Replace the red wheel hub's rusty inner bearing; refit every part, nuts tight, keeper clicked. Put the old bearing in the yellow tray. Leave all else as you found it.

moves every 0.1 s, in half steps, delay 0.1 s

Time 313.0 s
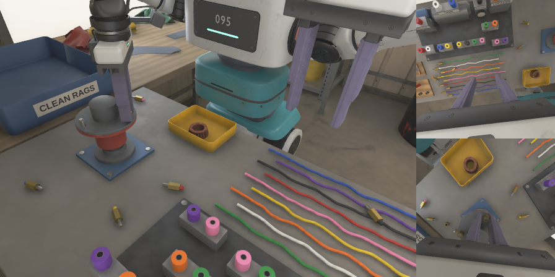C538 R457585386500600500529500404023e422522452 L540552340500600500423500563056e606517356

R498500501500388500500e496514495
R500500500500392500500
R500500500500400500500
R497502499500416500500
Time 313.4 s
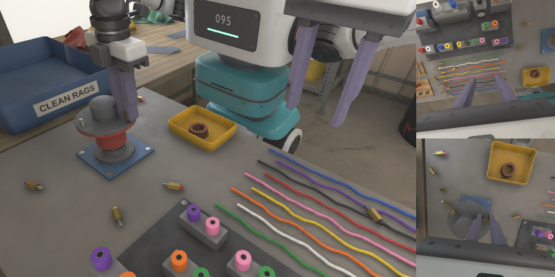C538 R457585386500600500589500454023e421526452 L540552340500600500423500563056e606517356

R500502500501450502500
R500500500
R502498499500498500500
R500500500500500500477
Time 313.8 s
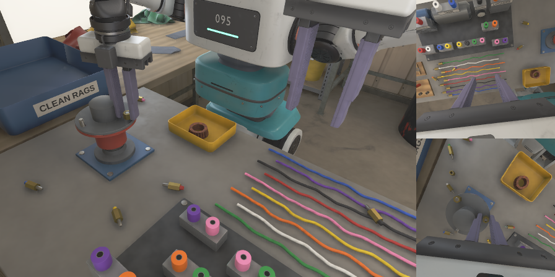C538 R457585386500600500597500475023e421527451 L540552339500600500423500563056e606517356

hold
hold
hold
hold
hold
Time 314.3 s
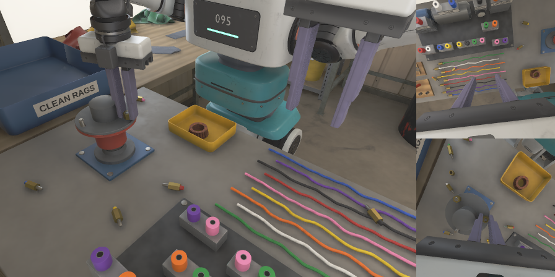C538 R457585386500600500597500475016e421527451 L540552339500600500423500563056e606517356

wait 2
R498500501500536500500
R498500501500574500500
R498500501500596500500e504482505
R498500501500606500500
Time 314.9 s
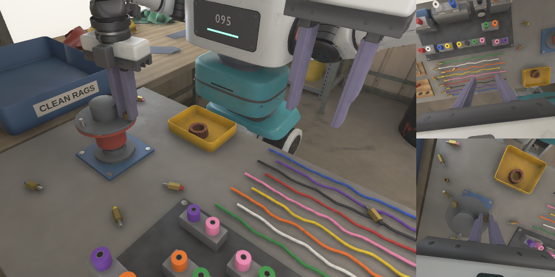C538 R457585386500600500582500443016e421525452 L540552339500600500423500563056e606517356

R496500502500612500500
R496500502500612500500e505478507
R496500502500612500500
R496500502499612503500
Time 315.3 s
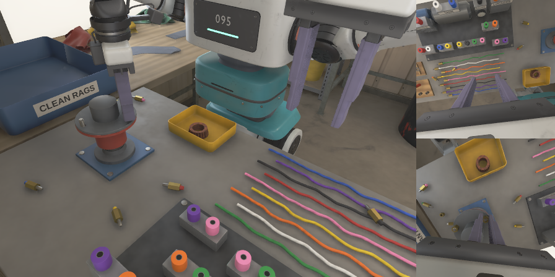C538 R458585386500600500504500400016e423521453 L540552339500600500423500563056e606517356

R494500502499614503500
R494500502500614500500e509474507
R494500502500612500500
R496500502501612502500
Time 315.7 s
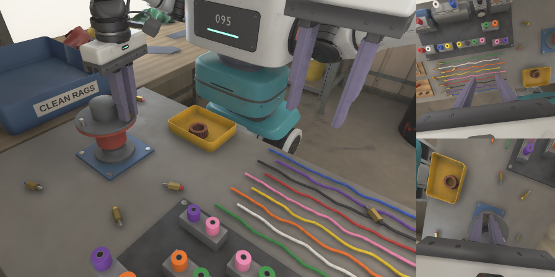C538 R458585386501600500436500423016e424516454 L540552339500600500423500563056e606517356

R496500502501614502500
R496500502501614502500
R497500503501612502500e516470506
R497500503501612502500
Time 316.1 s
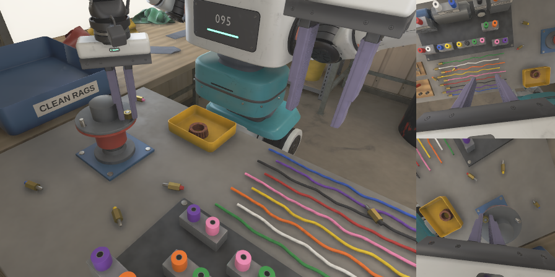C538 R457585386500600500400500507016e427511455 L540552339500600500423500563056e606517356

R497500503501612502500
R499500503501612502500
R499500503501612502500e526468504
R501500502501612502500
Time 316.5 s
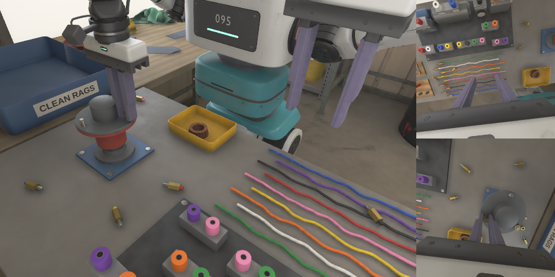C538 R457585386500600500430500572016e431505456 L540552339500600500423500563056e606517356

R501500502501612502500
R501500502500612500500
R502500499500610500500
R502500499500608500500e537470499
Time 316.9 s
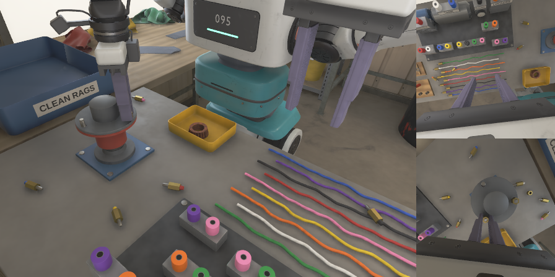C538 R457585386500600500507500600016e436500456 L540552340500600500423500563056e606517356

R502500499500600500500
R501500497500584500510
R501500497500550500507
R501500497500518500500
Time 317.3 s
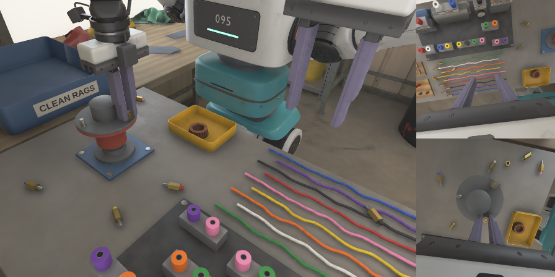C538 R457586386500600500570500571016e442495456 L540552340500600500423500563056e606517356

hold
R499500498500492500500
R500500500500464500500
R498500501500432500500
